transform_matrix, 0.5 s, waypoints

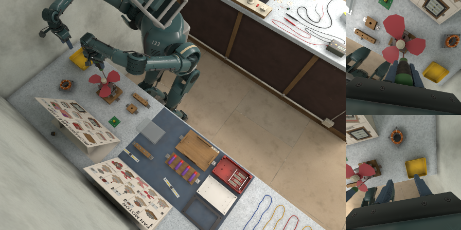R 472 -323 295, 1 0 -100, 18 -98 0, 56. L 401 -113 251, 0 0 -100, 48 -88 0, 29. Base. Camera 599 780 1422, -25 -31 -92, -77 64 0
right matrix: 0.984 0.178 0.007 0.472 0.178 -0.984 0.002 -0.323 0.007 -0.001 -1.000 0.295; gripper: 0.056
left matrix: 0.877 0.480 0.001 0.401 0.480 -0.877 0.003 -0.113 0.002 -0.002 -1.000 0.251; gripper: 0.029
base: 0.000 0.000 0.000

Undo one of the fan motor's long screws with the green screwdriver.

left matrix: 0.764 -0.645 0.003 0.402 -0.645 -0.764 0.004 -0.116 0.000 -0.005 -1.000 0.251; gripper: 0.001
